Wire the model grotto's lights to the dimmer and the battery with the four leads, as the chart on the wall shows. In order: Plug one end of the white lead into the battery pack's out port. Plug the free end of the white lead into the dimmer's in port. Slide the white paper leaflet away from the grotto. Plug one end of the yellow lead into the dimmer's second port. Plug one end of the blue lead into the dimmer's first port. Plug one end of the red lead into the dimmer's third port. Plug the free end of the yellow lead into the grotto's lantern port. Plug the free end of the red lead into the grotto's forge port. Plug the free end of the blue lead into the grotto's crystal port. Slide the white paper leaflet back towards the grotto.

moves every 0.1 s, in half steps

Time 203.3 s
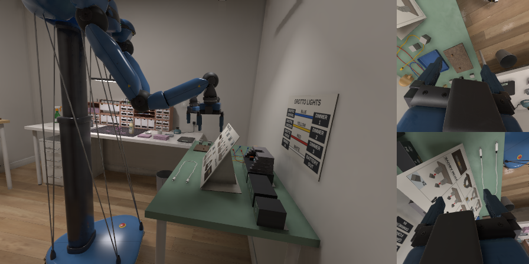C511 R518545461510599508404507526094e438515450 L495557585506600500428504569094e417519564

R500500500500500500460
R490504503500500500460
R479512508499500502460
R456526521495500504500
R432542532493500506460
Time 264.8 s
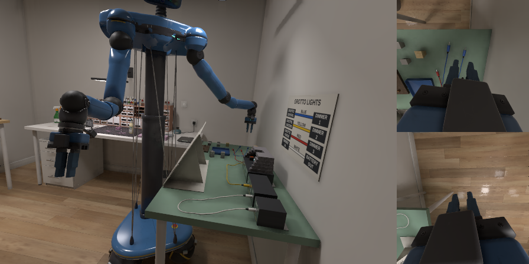C511 R404574375503594467400503498022e395526473 L618575633503600509594500467022e549503586

R500552500e501542502 L500550500e502538501
R500552500e501540502 L500552500e502538501
R500542500e500540500 L500544500e500540500
R500538500e500540500 L501538502e500542500
R498538501e500542500 L500538500e500542500
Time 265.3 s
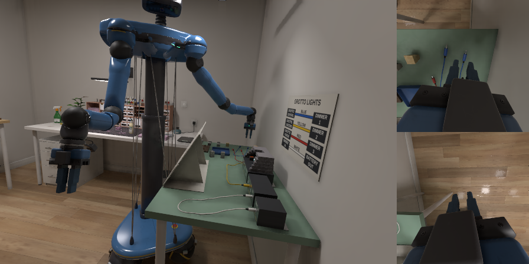C511 R404587375503595467400503498022e395537473 L618588633503600509594500467022e549514586

R500540500e500542500 L500540500e500542500
R500540500e500542500 L500540500e499544498
R500542500e500542500 L500542500e500544500
R500540500e500542500 L500542500e500544500
R500534500e500542500 L500534500e498544499
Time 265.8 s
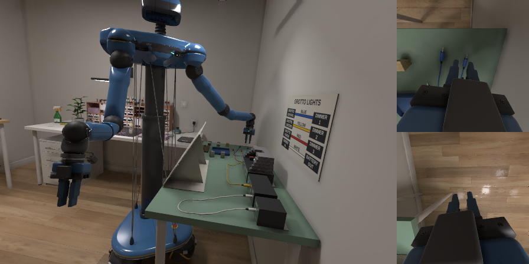C511 R404598375503595468400503498022e394549473 L618599633503600509594500467022e549525586

R500520500e499534498 L500520500e498538499
hold
hold
R498502501
hold
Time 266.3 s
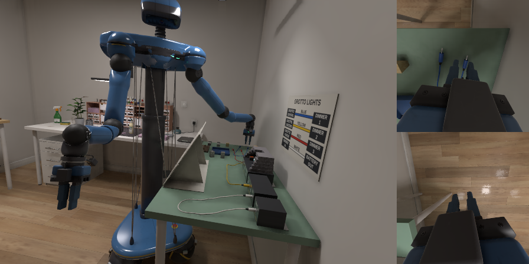C511 R404600374503594467400503498022e395553473 L618601633503600509594500467022e549530586

hold
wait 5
L501500496
L502502491
L504510484
L505520482
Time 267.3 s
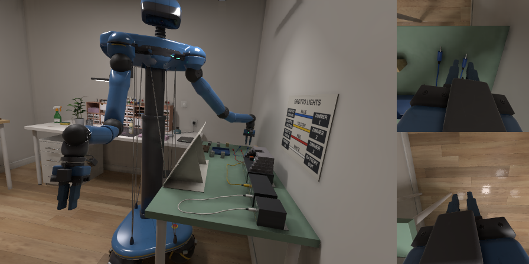C511 R404600375503595467400503498022e394553473 L618601631503600509594500467022e549531585

L504532484
L502538493
L499532498
L500520500500502500478
L500510500
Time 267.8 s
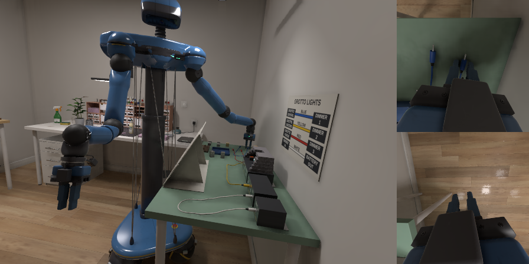C511 R404600375503595467400503498022e394553473 L619610629503600509594500466022e551529585

hold
hold
hold
hold
hold
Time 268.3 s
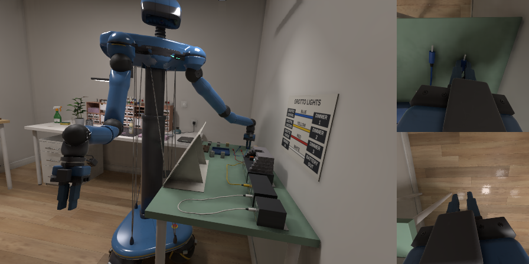C511 R404600375503595467400503498022e394553473 L619610629503600509594500466011e551528585

hold
hold
R500496500 L500496500
R500488500e500488500 L500488500e498492499
R500474500e500472500 L500474500e498474499
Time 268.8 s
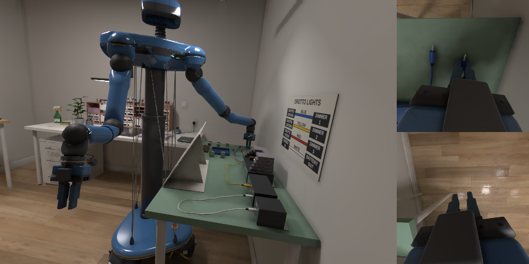C511 R404599375503595468400503498022e394552473 L619609629503600509594500466011e551528585

R500460500e500460500 L500460500e498464499
R500450500e500458500 L498450501e495466497
R500450500e500460500 L498450501e495466497
R500458500e500460500 L500458500e498464499
R500464500e500462500 L500464500e500462500
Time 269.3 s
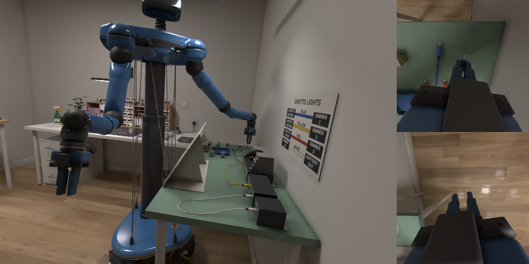C511 R404586375503594467400503498022e395542472 L619597629503600509594500466011e550518585

R500464500e500462500 L500464500e500464500
R500464500e500462500 L500464500e500462500
R500462500e500460500 L500462500e498462499
R498462501e500460500 L500462500e498462499
R498462501e500460500 L500462500e500462500
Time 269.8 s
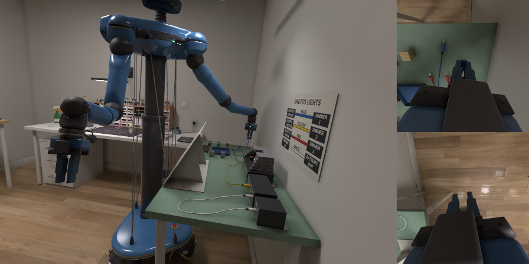C511 R404576374503595467400503498022e395531472 L619586629503600509594500466011e550508585

R500462500e500462500 L500462500e500462500
R500466500e500462500 L500464500e500462500
R500474500e501462502 L500472500e502458501
R500486500e501474502 L500486500e502468501
Le500488500
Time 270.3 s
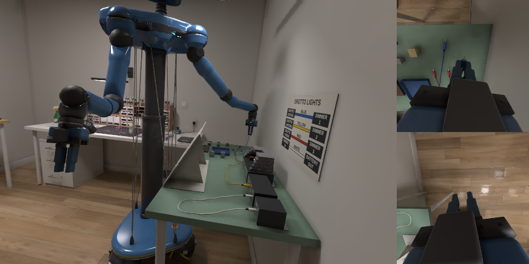C511 R404568374503594467400503498022e395522473 L619579629503600509594500466011e551497585

hold
hold
hold
hold
L498496492501500498500
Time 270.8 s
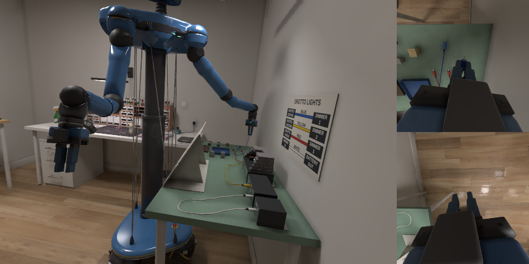C511 R404569374503595467400503498022e395522473 L619579629503600509594500466011e551498585

L492492479503500497500
L487486460506500498500
L481476441508500498500
L474472422510500497500
L470470409512502497500
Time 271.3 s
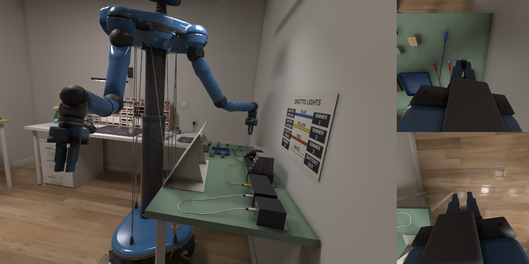C511 R404568374503594467400502498022e395522473 L615574616506599515594499466011e539512573

L468470403510502497500
L466474402508502498500
L465476400506504498500
L463480400506506498500
L464482402506510498500
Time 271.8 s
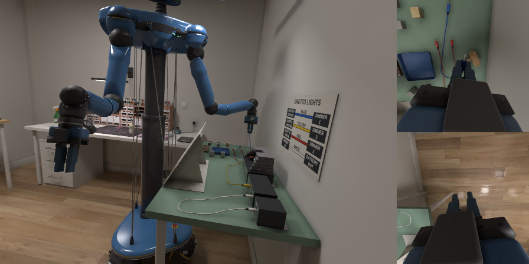C511 R404568374503595467400502498022e395522473 L606567589510597523593499463011e523523558

L464484402504512499500
L461484401504514499500
L459486401504516499500
L460488403502516499500
L460488403502516499500
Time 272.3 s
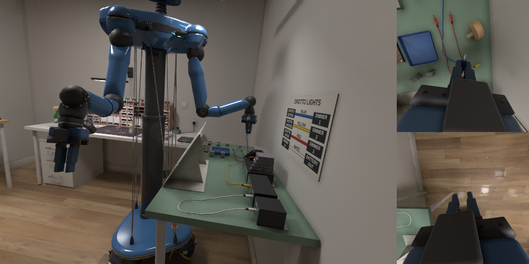C511 R404569374503595467400502498022e395522473 L596563565515596525588499452011e509528550

L459486406500518500500
L457486406501522502500
L455488407499524502500
L455488409498528501500
L456488411498532501500
